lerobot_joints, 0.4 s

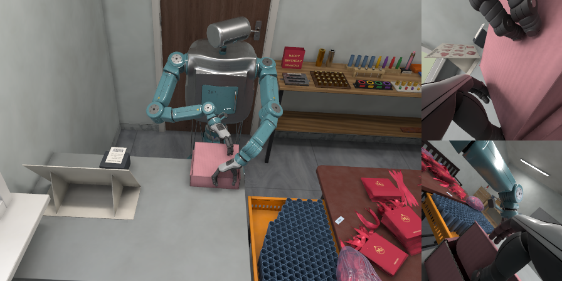R joints 65 21 -75 118 7 -73 61, 511 46 896, 37 20 -91, 80 42 42, 67, tips 16 5 125, 21 87 125, 4 87 125. L joints 82 7 -63 38 90 -62 -72, 672 44 837, 23 0 -97, -5 100 -1, 65, tips 15 -7 124, 21 -87 125, 4 -87 125. Torso joints 235. Base. Camera 1804 -42 2041, -77 0 -64, -4 100 5
{"right_j1.pos": 65.3, "right_j2.pos": 20.6, "right_j3.pos": -74.7, "right_j4.pos": 117.8, "right_j5.pos": 7.2, "right_j6.pos": -73.3, "right_j7.pos": 61.2, "right_grip.pos": 70, "right_thumb_x.pos": 16.4, "right_thumb_y.pos": 4.9, "right_thumb_z.pos": 124.7, "right_index_x.pos": 21.2, "right_index_y.pos": 86.5, "right_index_z.pos": 125.3, "right_middle_x.pos": 3.9, "right_middle_y.pos": 86.8, "right_middle_z.pos": 125.3, "left_j1.pos": 82.0, "left_j2.pos": 7.2, "left_j3.pos": -63.1, "left_j4.pos": 38.5, "left_j5.pos": 89.5, "left_j6.pos": -62.1, "left_j7.pos": -72.2, "left_grip.pos": 68, "left_thumb_x.pos": 14.7, "left_thumb_y.pos": -7.0, "left_thumb_z.pos": 124.4, "left_index_x.pos": 20.8, "left_index_y.pos": -86.9, "left_index_z.pos": 125.4, "left_middle_x.pos": 4.2, "left_middle_y.pos": -86.9, "left_middle_z.pos": 125.0, "t1.pos": 234.7, "forward.pos": 0.0, "left.pos": 0.0, "turn_left.pos": 0.0}

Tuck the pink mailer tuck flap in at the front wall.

{"right_j1.pos": 61.9, "right_j2.pos": 23.3, "right_j3.pos": -75.9, "right_j4.pos": 122.7, "right_j5.pos": 6.5, "right_j6.pos": -76.3, "right_j7.pos": 61.7, "right_grip.pos": 64, "right_thumb_x.pos": 14.4, "right_thumb_y.pos": 9.7, "right_thumb_z.pos": 124.5, "right_index_x.pos": 20.9, "right_index_y.pos": 86.5, "right_index_z.pos": 125.5, "right_middle_x.pos": 3.9, "right_middle_y.pos": 87.0, "right_middle_z.pos": 125.3, "left_j1.pos": 82.0, "left_j2.pos": 7.2, "left_j3.pos": -63.1, "left_j4.pos": 38.6, "left_j5.pos": 89.5, "left_j6.pos": -62.0, "left_j7.pos": -72.2, "left_grip.pos": 67, "left_thumb_x.pos": 15.1, "left_thumb_y.pos": -7.0, "left_thumb_z.pos": 124.5, "left_index_x.pos": 21.2, "left_index_y.pos": -86.9, "left_index_z.pos": 125.4, "left_middle_x.pos": 3.7, "left_middle_y.pos": -87.3, "left_middle_z.pos": 124.9, "t1.pos": 234.7, "forward.pos": 0.0, "left.pos": 0.0, "turn_left.pos": 0.0}
